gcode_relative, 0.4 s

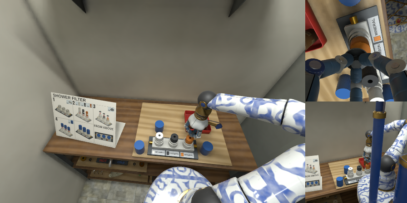R 398 -29 188, 1 0 -100, -67 75 -1, 11, tips 0 -13 146, 12 7 146, -12 7 146. Base. Head 5 47. Camera 19 158 819, 68 5 -73, 8 -100 0

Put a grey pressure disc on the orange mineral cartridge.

G91 G1 X-6.0 Y5.8 Z-6.5 A0.0 B0.0 C0.0 S0.0
